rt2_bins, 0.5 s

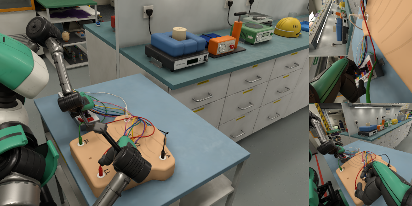R 310 -287 996, -34 60 -72, 87 50 0, 6, tips 18 32 107, 18 62 108, 7 43 74, -10 41 66, -21 39 59. L 358 72 914, -19 63 -75, -95 -30 -1, 5, tips 17 -32 106, 18 -62 108, 6 -43 74, -10 -40 66, -21 -39 60. Base. Camera 95 -792 1523, 51 68 -53, 82 -57 5

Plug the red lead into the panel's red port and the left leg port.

0 128 128 128 128 128 128 240 128 128 128 128 128 128 128 128 128 128 128 128 128 128 128 129 129 101 128 128 126 247 128 127 128 129 129 128 128 129 128 128 128 128 128 128 127 128 128 128
